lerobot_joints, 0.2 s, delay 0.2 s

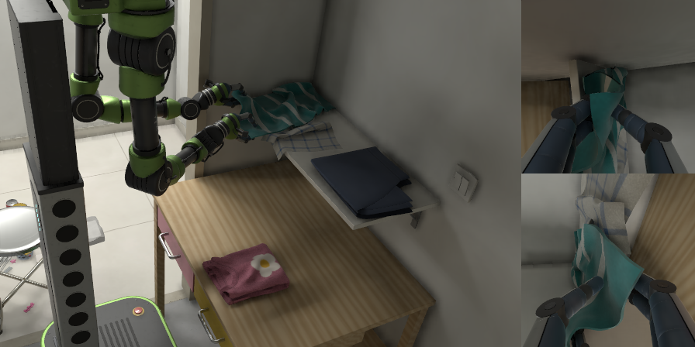R joints -41 -2 83 37 32 131, 570 83 1095, 90 23 -38, -32 -27 -91, 11, tips 0 -14 145, 12 13 147, -12 15 146. L joints -5 -13 99 20 26 143, 600 238 1142, 92 24 -32, 36 -18 91, 0, tips 0 8 146, 12 -5 148, -12 -4 147. Torso joints 842. Base. Camera -280 -1381 2104, 43 69 -58, 88 -46 10
{"right_j1.pos": -41.1, "right_j2.pos": -2.5, "right_j3.pos": 83.4, "right_j4.pos": 36.7, "right_j5.pos": 32.4, "right_j6.pos": 131.4, "right_grip.pos": 9, "right_thumb_x.pos": 0.0, "right_thumb_y.pos": -14.2, "right_thumb_z.pos": 145.4, "right_index_x.pos": 11.5, "right_index_y.pos": 13.2, "right_index_z.pos": 146.8, "right_middle_x.pos": -11.5, "right_middle_y.pos": 14.6, "right_middle_z.pos": 146.5, "left_j1.pos": -4.8, "left_j2.pos": -13.4, "left_j3.pos": 99.4, "left_j4.pos": 19.7, "left_j5.pos": 25.8, "left_j6.pos": 143.4, "left_grip.pos": 0, "left_thumb_x.pos": 0.0, "left_thumb_y.pos": 7.7, "left_thumb_z.pos": 146.1, "left_index_x.pos": 11.5, "left_index_y.pos": -5.1, "left_index_z.pos": 147.7, "left_middle_x.pos": -11.5, "left_middle_y.pos": -4.2, "left_middle_z.pos": 146.8, "t1.pos": 841.8, "forward.pos": 0.0, "left.pos": 0.0, "turn_left.pos": 0.0}

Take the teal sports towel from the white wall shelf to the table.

{"right_j1.pos": -41.1, "right_j2.pos": -2.8, "right_j3.pos": 83.6, "right_j4.pos": 36.6, "right_j5.pos": 32.5, "right_j6.pos": 131.6, "right_grip.pos": 0, "right_thumb_x.pos": 0.0, "right_thumb_y.pos": -5.5, "right_thumb_z.pos": 145.5, "right_index_x.pos": 11.5, "right_index_y.pos": 3.6, "right_index_z.pos": 146.9, "right_middle_x.pos": -11.5, "right_middle_y.pos": 6.3, "right_middle_z.pos": 146.5, "left_j1.pos": -4.8, "left_j2.pos": -13.4, "left_j3.pos": 99.4, "left_j4.pos": 19.7, "left_j5.pos": 25.8, "left_j6.pos": 143.4, "left_grip.pos": 0, "left_thumb_x.pos": 0.0, "left_thumb_y.pos": -18.8, "left_thumb_z.pos": 129.7, "left_index_x.pos": 11.5, "left_index_y.pos": 17.2, "left_index_z.pos": 135.3, "left_middle_x.pos": -11.5, "left_middle_y.pos": 15.7, "left_middle_z.pos": 136.2, "t1.pos": 841.8, "forward.pos": 0.0, "left.pos": 0.0, "turn_left.pos": 0.0}
